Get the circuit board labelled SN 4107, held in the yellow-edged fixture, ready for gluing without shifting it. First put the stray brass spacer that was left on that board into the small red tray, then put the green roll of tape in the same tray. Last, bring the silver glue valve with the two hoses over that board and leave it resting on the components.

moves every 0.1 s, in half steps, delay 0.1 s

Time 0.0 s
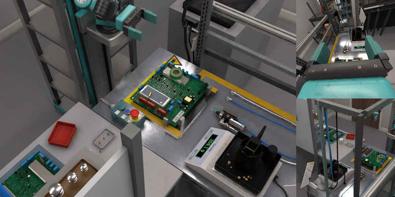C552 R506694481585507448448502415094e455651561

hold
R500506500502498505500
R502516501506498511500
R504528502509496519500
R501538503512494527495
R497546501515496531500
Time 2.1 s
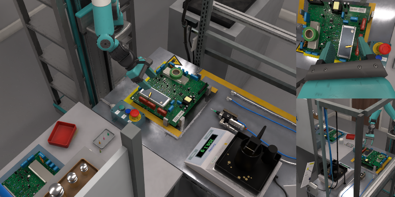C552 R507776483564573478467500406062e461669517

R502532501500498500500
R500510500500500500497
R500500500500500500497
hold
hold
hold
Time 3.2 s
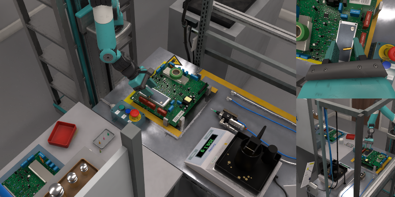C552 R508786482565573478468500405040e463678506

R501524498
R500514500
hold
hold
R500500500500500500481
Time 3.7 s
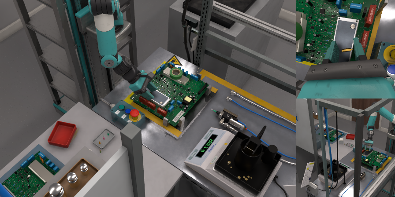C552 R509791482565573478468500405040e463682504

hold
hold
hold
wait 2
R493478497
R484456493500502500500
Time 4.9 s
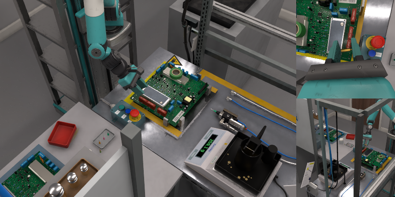C552 R493777475563573473461500408030e449671514

R402496454499518502500
R402500454499518502500
R398500453500516500500
R401500452500514500500
R401500452500514500500
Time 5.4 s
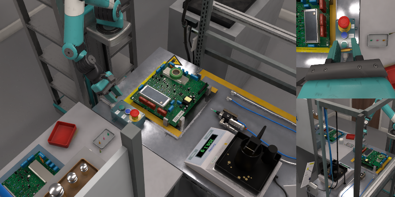C552 R465776462558573464447500415030e434674515

R402504454500512500500
R402506454499512502500
R404514455499510502500
R404526455500508500500
R406536456500506500500
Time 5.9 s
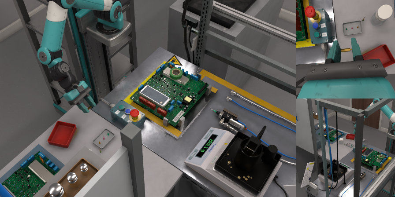C552 R437778450554573458439500421030e420684513

R411542459500506500500
R418544462
R428540466499504502500
R446532474
R463522484
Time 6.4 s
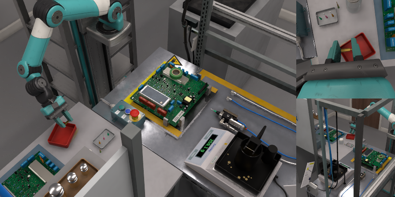C552 R415789440552573456436500424030e407701508

R482510492
hold
R500500500
hold
R500502500
R501520498
R502538496
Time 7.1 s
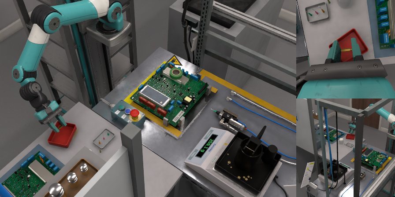C552 R411792438552573456435500424030e406705507

R501544498
R502544501
R500540500
R501530498
R500518500
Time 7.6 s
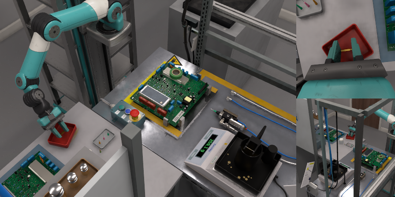C552 R411804438552573456435500424030e404713505

R502506501500500500510
R499500502500500500509
R500500500
hold
hold
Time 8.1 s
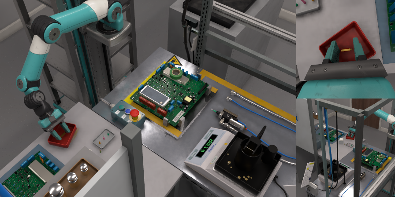C552 R411805438552573456435500424039e404714505

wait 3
R501476503
R505452504500502500504
R519430511500504500500
R538420517500508500507
R555414524500510500500
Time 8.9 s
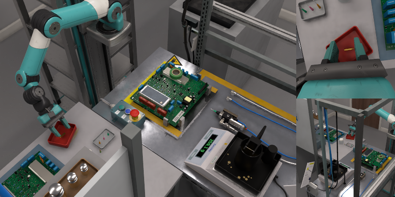C552 R414794439551573455433500425047e409699508

R563424530500512500505
R575438538500510500500
R586454542502506501504
R592476545
R595490547500502500505
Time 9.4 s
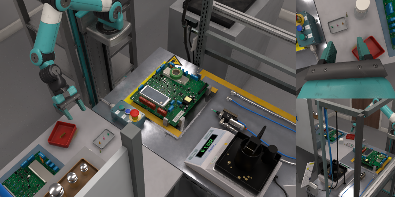C552 R435777449546574451427499431056e424678516

R599496548500500500500
R600498551502498501504
R596500549502496501500
R600500551501494498504
R598500550501494498500
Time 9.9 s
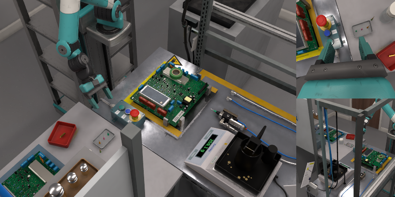C552 R462776462546574452428499430069e440670518

R596500551502494501505
R595500553502492501500
R598500554500490500504
R598498554500490500500
R597498554500490500504
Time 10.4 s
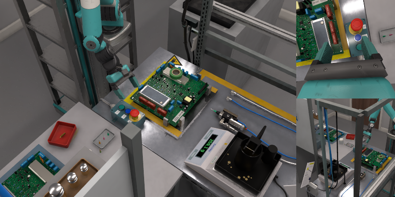C552 R489776476549575455433500426078e457666520

R597500558500488500500
R592502558502488501503
R593502561502490501500
R592502565500490500500
R588504567500488500500
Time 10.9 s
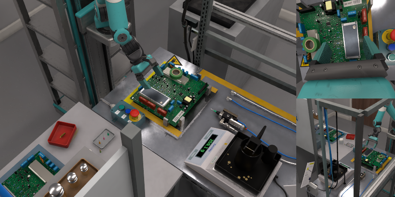C552 R515776491553575461441500419085e477665527

R585506570500488500500
R575508568500490500500
R566508564502492501500
R550506550502494501500
R533504534500496500500
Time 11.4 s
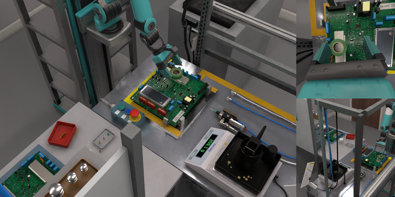C552 R537778509556576466449500414085e493665538

R515502515
R505500504
hold
hold
R497516501502500501495
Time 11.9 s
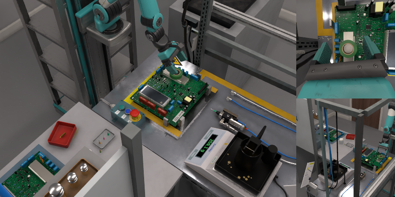C552 R540779512557576467450500414085e495665540

R497530501501500503500
R500534500
R500532500
R500526500
R500518500499500497500
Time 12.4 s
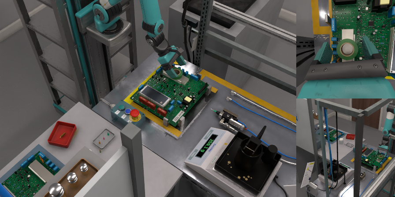C552 R540787512556576467450500414080e501672534

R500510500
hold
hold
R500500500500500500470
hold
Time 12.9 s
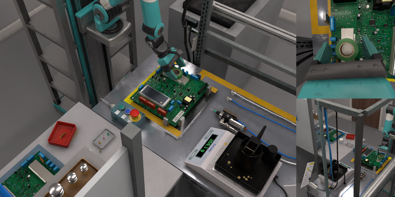C552 R539788512557576467450500414080e502673533

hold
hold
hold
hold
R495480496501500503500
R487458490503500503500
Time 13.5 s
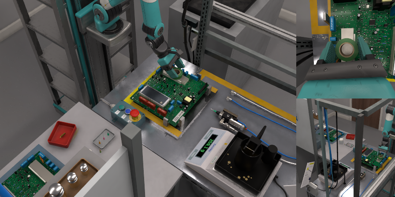C552 R539787512556576467450500414061e501672534

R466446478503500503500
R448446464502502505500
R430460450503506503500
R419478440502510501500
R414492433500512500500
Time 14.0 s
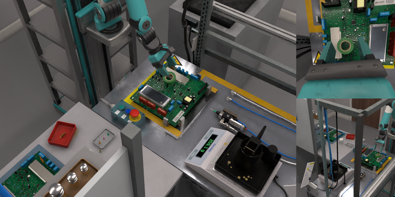C552 R524775501552578467446500416050e481662534

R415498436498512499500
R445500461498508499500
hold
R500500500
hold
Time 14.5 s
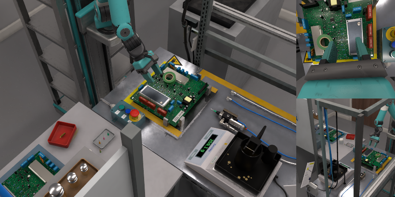C552 R511775493551578463441500419050e472662529

R502500501500498500504
R505502504501492498500
R512504507500486496508
R517504512499478493500
R521504516499470493508
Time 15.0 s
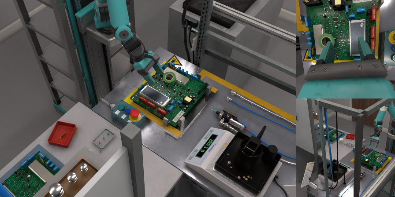C552 R514775494557576468450501413062e471664526

R523506517500466491500
R527506518500466489506
R525506518502466490500
R524506519502466490503
R522506519504466491500
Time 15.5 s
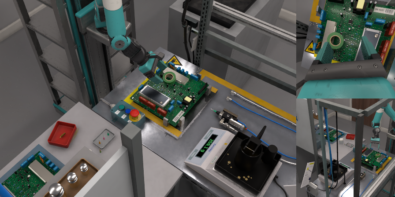C552 R521777499570571489481505402079e470670517

R524506519504464491500
R524508519504466491500
R524508519506466492500
R522508520508466492500
R520512520508466492500
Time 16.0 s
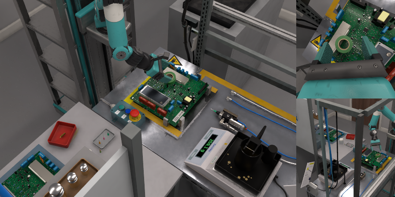C552 R527779504574565517514510401079e472678509

R519520517505474493500
R515528515503482497500
R509530510503490499500
R504528506
R503522503
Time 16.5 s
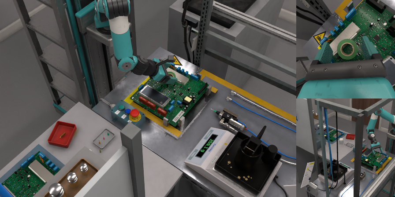C552 R531786508573562531530512405079e476686502

R503518503
hold
hold
R500500500500500500471
hold
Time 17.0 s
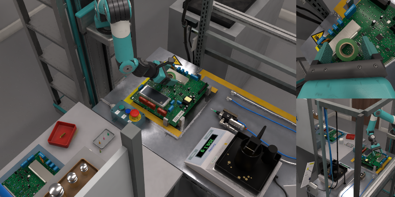C552 R531789508573562530529512405076e477688501

hold
hold
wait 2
R495480498497502503500
R488458493496504505500
R468442479496510505500
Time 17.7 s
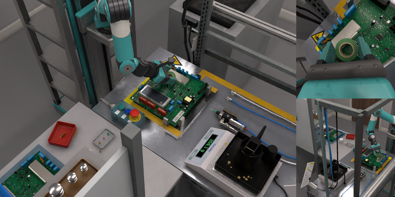C552 R530786508572563529528511405061e475683505

R448440464498516504500
R429454453497524503500
R419478447497528503500
R410490442497530503500
R410498441498530504500
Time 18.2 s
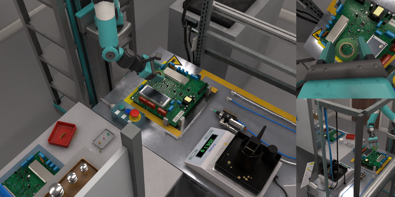C552 R512774496574566512508509401061e458673512

R410500441498532504500
R410500441497532503500
R407500439497532503500
R407502439498530504500
R410502442498528504500
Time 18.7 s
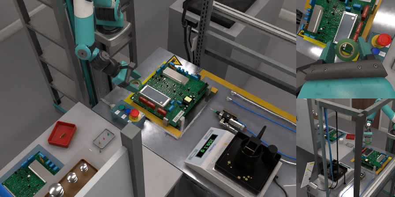C552 R487774480573568488478507403061e441673514

R406500441498530504500
R410500442498528504500
R407502439498526504500
R408502442498524504500
R409502444499522506500
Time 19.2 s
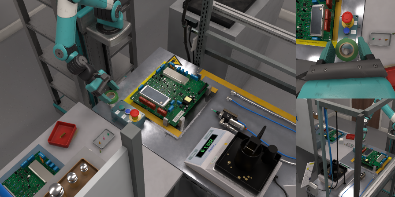C552 R461775464565570470454505412061e429676515

R409506444499520506500
R408512442498520504500
R409520444498520504500
R412528446500518504500
R414538447500514504500
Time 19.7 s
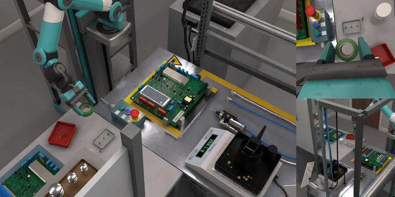C552 R435778449555572458437502422061e418685513

R419544451498512504500
R424546455498512504500
R435544460500510504500
R450534469501508503500
R468524479499506502500
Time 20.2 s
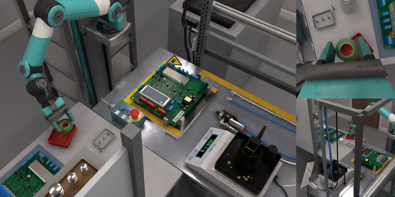C552 R414790437548574453430501429061e409700508

R484512491
hold
R500498500
hold
R502502501
R501516507
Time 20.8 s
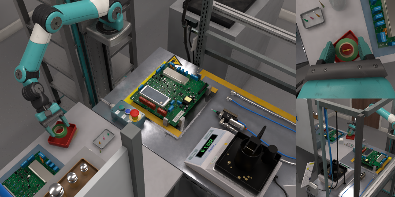C552 R411792435546574452428500430061e408702507

R501530513
R500534511
R499534506
R499530502
R500526500
